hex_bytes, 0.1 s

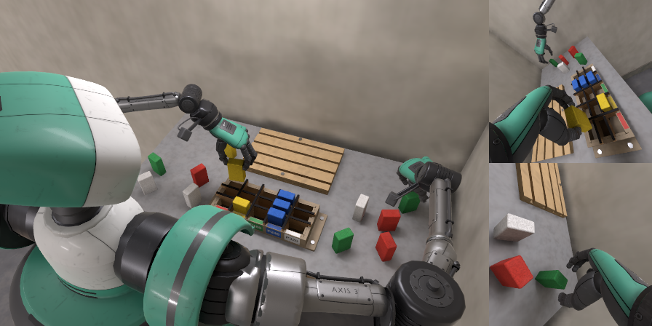R 395 788 600, 39 92 9, -25 1 97, 53, tips 15 13 125, 24 80 125, 6 81 125, -10 40 66, -22 39 59. L -84 723 672, -2 100 -1, -96 -1 27, 40, tips 15 -19 124, 23 -74 125, 6 -74 125, -10 -42 56, -22 -42 51. Base. Camera 882, -6 73 68, 100 8 0

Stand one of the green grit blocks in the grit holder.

80080080080080080073080080080080080080080080080080080080080080080085F79A80E7FC80286CBC5800800800800800800800800800800800800800800800800800800
